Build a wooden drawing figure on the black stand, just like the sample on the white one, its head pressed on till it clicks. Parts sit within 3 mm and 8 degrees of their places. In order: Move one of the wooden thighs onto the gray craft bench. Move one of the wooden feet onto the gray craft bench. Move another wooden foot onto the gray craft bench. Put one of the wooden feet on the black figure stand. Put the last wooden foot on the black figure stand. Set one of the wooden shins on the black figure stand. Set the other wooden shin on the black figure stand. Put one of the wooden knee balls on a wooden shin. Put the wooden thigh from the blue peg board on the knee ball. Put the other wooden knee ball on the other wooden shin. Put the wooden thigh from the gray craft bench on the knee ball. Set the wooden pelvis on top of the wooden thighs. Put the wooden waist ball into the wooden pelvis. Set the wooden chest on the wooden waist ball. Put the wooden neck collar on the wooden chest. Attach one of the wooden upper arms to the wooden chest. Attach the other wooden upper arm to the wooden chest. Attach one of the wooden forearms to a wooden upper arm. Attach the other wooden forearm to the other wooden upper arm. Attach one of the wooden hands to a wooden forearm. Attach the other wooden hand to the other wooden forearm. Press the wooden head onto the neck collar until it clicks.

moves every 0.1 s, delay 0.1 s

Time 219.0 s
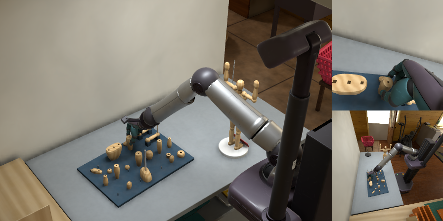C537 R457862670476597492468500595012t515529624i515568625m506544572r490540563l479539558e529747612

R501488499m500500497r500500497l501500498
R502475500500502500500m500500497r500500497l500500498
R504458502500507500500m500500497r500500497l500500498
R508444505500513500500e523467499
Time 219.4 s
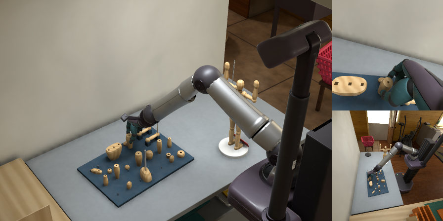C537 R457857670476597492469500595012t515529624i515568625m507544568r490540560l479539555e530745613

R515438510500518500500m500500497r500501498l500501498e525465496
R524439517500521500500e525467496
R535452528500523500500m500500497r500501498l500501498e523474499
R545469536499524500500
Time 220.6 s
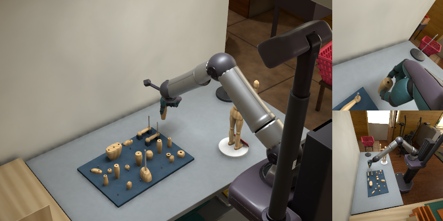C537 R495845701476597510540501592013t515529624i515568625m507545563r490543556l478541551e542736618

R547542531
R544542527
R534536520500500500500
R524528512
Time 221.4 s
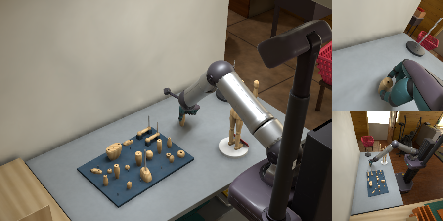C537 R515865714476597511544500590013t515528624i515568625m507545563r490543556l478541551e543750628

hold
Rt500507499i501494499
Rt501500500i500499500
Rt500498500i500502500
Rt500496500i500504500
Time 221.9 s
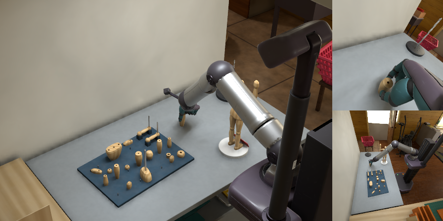C537 R515865714476597511544500590015t515527625i515568625m507545563r490543556l478541551e543750628

Rt500493500i500506500m500499503r500499502l500499501
Rm500499507r500498506l500498505
Ri500501500m500498507r500499504l500499504
Rt500499500m500500506r500497504
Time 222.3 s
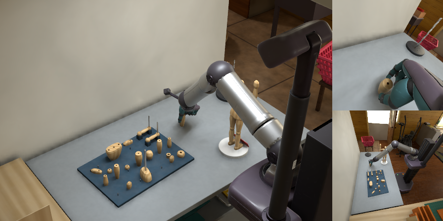C537 R515865714477597511544500590024t515520625i515574625m507543568r490542560l478540554e543750628

Rm500500505r500498504l501499504
Rl501499504
hold
Rr500501502l500500502
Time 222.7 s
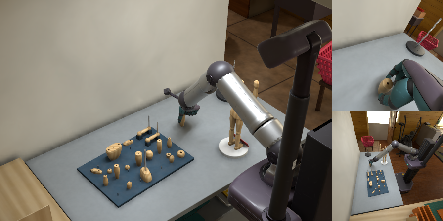C537 R515865714477597511544500590023t515520625i515573625m507543573r490540565l479539559e543750628

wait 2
R501493500t500488500i500512501
R501488499500499500500t500485500i500515501
R501483499m500500501
R501484499500499499500
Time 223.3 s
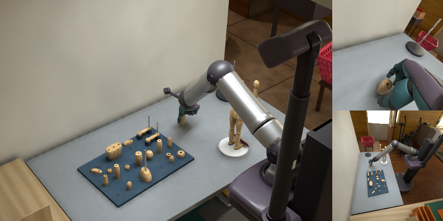C537 R515863714477597511544500590038t515511625i515583626m507543574r490540566l478539560e544749628

R500488500i500502499
R500494499
hold
hold
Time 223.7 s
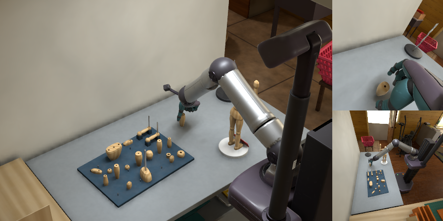C537 R515859714477597511543500590046t515505625i515589625m507543574r490540566l478539560e545746627

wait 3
Rt500498500i500502501
Rt500493500i500508500
Rt500488499i501513499
Rt500486498i501513498
hold
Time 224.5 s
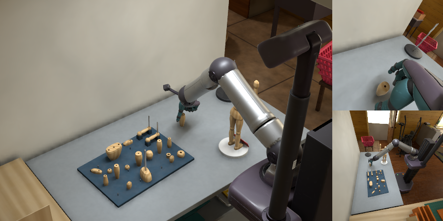C537 R515859714477597511543500590058t515498625i515597625m507543574r490540566l478539560e545746627

hold
Rt500498500
hold
hold
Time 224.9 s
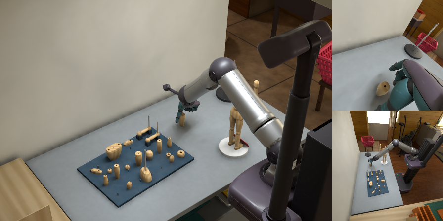C537 R515859714477597511543500590072t515487623i515606624m507543574r490540566l478539560e545746627

hold
R501488500500499500500t500505502i500490502
R499476499499497500500t500512501i500483499
R493461495499491498500i500485497e522475500
R484455490498485495500t500511499i500488488
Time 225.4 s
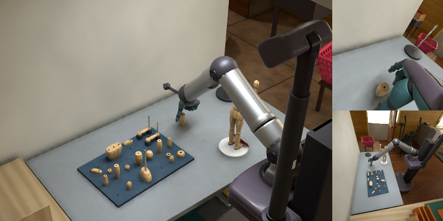C537 R514856714477597511542500591060t515493624i515595625m507543574r490540566l478539560e546744627

R471458484498480493500t500510494i501488484
R461467478498478492500t500512487i501489488
R452480473498478492500t501511484i501490494
R449490470498478492500t501511488i501492499
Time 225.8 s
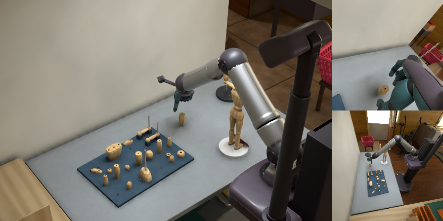C537 R507843709482598505524500597036t516509618i516577609m507543574r490540566l478539560e553736625

R447499469499477492500t501511494
R448506469500477492500t500507499i500499500
R448511469501477491500t499500499i500496499m500500499r500500499l500500499e482517499
R449515469501477492500t500499500i500499500m500501500r500499500l501500500
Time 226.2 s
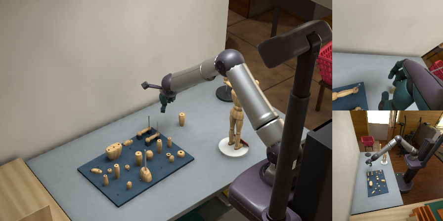C537 R490842699492600500498500600019t517522607i517569608m507543574r490540566l478539560e549736624

R450520469502477492500t501501500
R452523471502477492500
R453528471503477492500t500501499i500499499r500501500
R455532473503478493500t500504498i501495498m500500497r500501498l500500498
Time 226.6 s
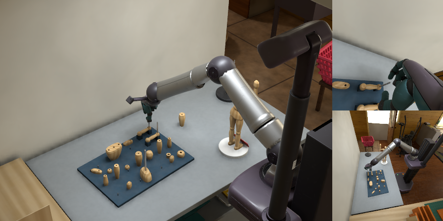C537 R473848689502600500472500596018t517523607i517568608m507544574r490540566l479539560e542744623

R460538475504478493500t500502500i500501500m500499500r500501500l499500500
R466542479504480494500
R478540485503485496500t500500501i499503501r500500501l500500501
R488534492
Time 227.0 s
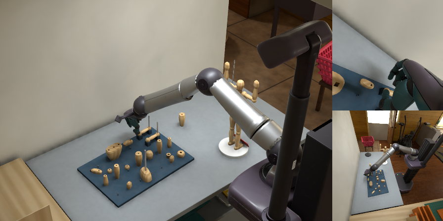C537 R459860681510599505448501586015t517525606i517568607m507543574r490541566l478539559e533755622

R497522497501496500500e495519502
hold
hold
hold
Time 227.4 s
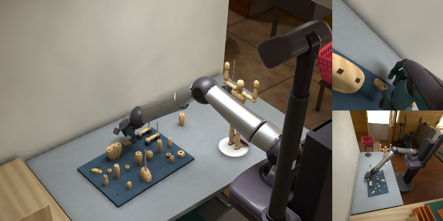C537 R455869680511599508442500581015t517525607i517568607m507543574r490541566l479539560e530763622

hold
R501506499500501500500
R501512499
R501517499
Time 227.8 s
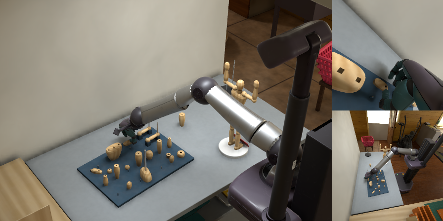C537 R456870680511599508442500582015t517525607i517568607m507543574r490541566l479539560e530763622

R501517500
R501512500
hold
hold
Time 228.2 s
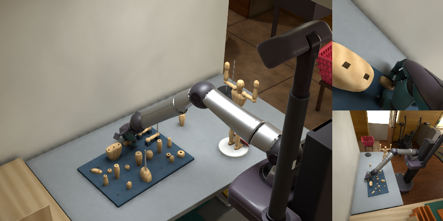C537 R455876680511599508442500582015t517525607i517568607m507543574r490541566l479539560e529767622

hold
Rt500505500i500496501
hold
Ri500496501
R502501499i501495501
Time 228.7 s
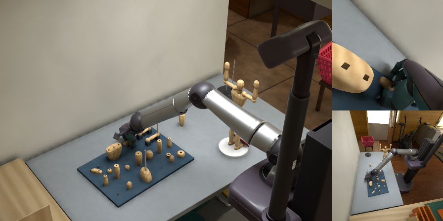C537 R455875680511599508442500582009t517529607i518565607m507543574r490541566l479539560e528768622

Rt501502500
Ri501495500
Rt500500499i500499499
Rt500502498i500497498m500500497r500500497l500501498
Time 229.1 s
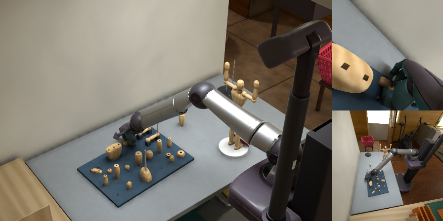C537 R455875680511599508442500582007t518530607i518561608m507543574r490541566l479539560e528768622

Rt500504498i500496498l501500497
Rm500500497r500500497l501500497
Rt500505499i501495499m500500497r500500497l501501498
Rt500504498m500500497l501500498
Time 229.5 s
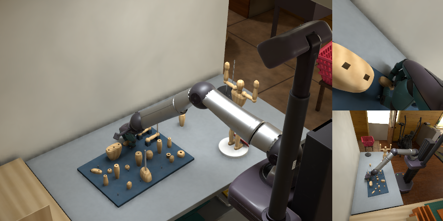C537 R455876680511599508442500582006t518531606i518561607m507543571r490540563l479539557e528768622

Ri501494498m500500497r500500497l500500498
Rm500500497r500500497l500500498
R502495499
R502484499m500500497r500501497l500501498
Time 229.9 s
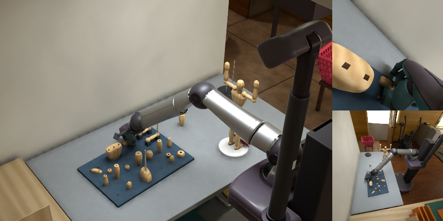C537 R455876680511599508442500582006t518532606i518561607m507543567r491540559l479540554e528768621

R503468499
R504450497
R507439493m500501498r499501499l500501499e517453498
R510433487e521447495
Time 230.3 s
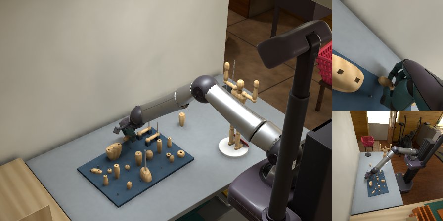C537 R456865679511599508443500582005t518532606i518561608m507543564r491541557l479541552e530761621

R515434480
R521437474m500501499r500501499
R525443468499496500500
R527452464499489500500
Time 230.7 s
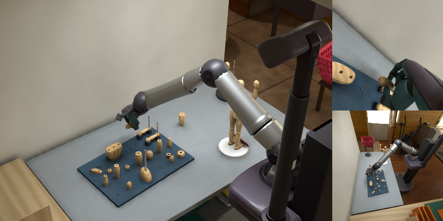C537 R461844673511599508442499582006t518532606i518561608m507545563r490542556l478542552e537742618

R529462462499483499500
R529471461500479499500e538460490
R529478461500477499500
R530484460500475500500
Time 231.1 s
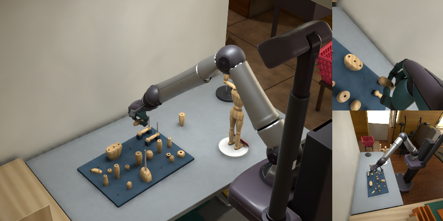C537 R469831660510599510428500570006t518532606i518561608m507545562r490543556l478542551e548725612

R530490460499475500500
R531495459499475500500
R530500459499475500500
R531505459499476500500
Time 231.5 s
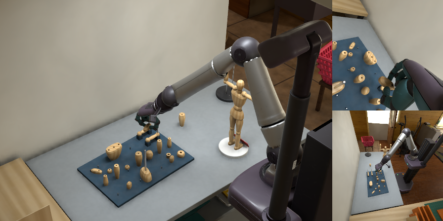C537 R479828647507599513412500547006t518532606i518561608m507545562r490543556l478542551e560715608

R530510460499476500500
R530514460499476500500
R529518462500475500500e503495492
R528523463500475500500e493496489
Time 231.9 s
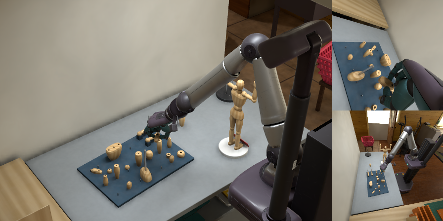C537 R488831634503599514402500520006t518532606i518561608m507545562r490543556l478542551e567711607

R526527464500476500500
R525530466499476500500
R523534470499476500500
R521536473499476500500
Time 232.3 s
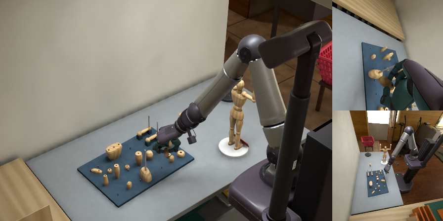C537 R496839622499599514400500492006t518532606i518561608m507545562r490543556l478542551e564710604

R519539476499476500500
R517541478500476500500
R515544481500476500500
R513545484500476500500
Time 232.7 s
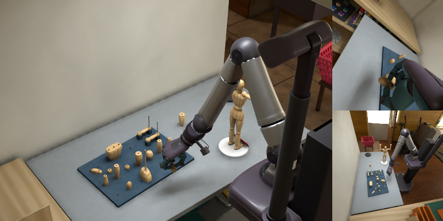C537 R502853615496599513406500465006t518532606i518561608m507545562r490543556l478542551e560717611

R510547488500476500500
R508550491500477500500
R506548494500481500500
R504542496
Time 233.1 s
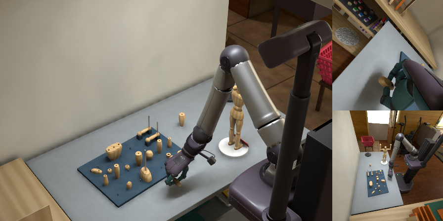C537 R505869610492599511419500441006t518532606i518561608m507545562r490543556l478542551e553730621

R503530498
R502517499500498501500
hold
hold
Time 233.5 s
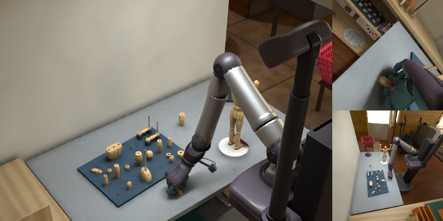C537 R505878610491599511424500435006t518532606i518561607m507545562r490543556l478542551e548741626

hold
R501499500
hold
hold
hold
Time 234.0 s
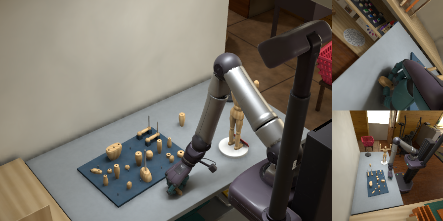C537 R505878610491599510424500435006t518532606i518561607m507545562r490543556l478542551e549741627

Rt499503499
Rt500501500i501497499
Rt500499500i500501500
R501500499t500497500i499503500
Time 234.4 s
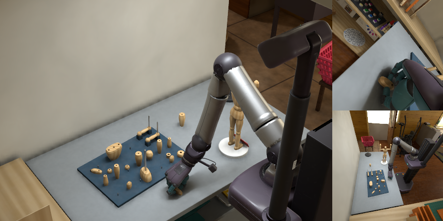C537 R505878610491599511424500435007t517532607i518561608m507545562r490543556l478542551e549741626

Rt500495500i499505500
Rt500494501i499506500m500499504r500500503l500499502
Rt499497500i499506500m500498507r500499504l501497503
Ri499505500m500499509r500497504l500498505
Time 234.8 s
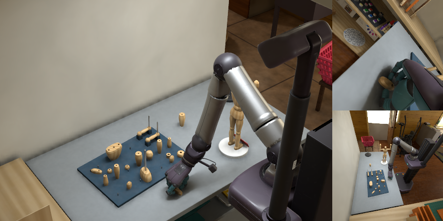C537 R505878610491599511424500435015t517526607i517567607m507544565r490542558l478541553e549741627

Rr500498505l500499503
R501498500m500500504r500499505l500500502
R501497500i500501501m499500503r500500504l501500502
Ri500499501
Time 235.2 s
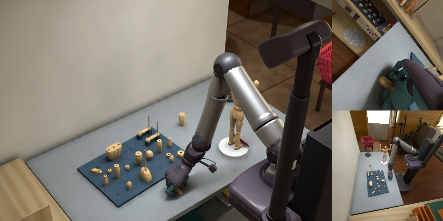C537 R505878610491599511424500435016t517526606i517571607m507543573r490540564l478539557e549741627

Ri500498500r500500502l501500502
Rl500500502
hold
Ri500499500
hold
R501495500
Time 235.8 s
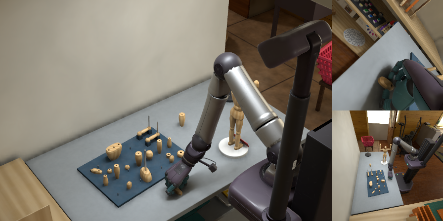C537 R505878610491599511424500435016t517526606i517569608m506543574r490540566l479539560e549741626

R500486500t501503499i501496499m501500498r500501498l500500499
R496473499t501500500i500499500m501500500r500501500l501500500
R485461496501498501500
R472454494502496502500m500500501r500500501
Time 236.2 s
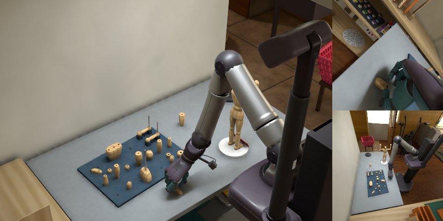C537 R504873610491599511424500435013t517527606i517567607m507543574r490541566l479539559e549737624

R459455492503495503500
R449461493503495503500
R442468494503495503500
R438473497504495504500
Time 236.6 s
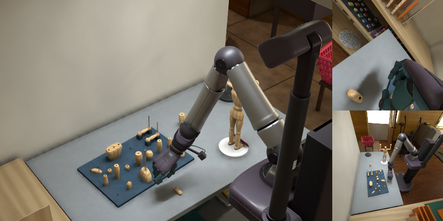C537 R490859608487598513428500431015t517526606i517568608m507543574r490541566l479539560e547726613

R436478500504494504500
R435482505504494504500
R435487510503494504500
R436491516503495504500
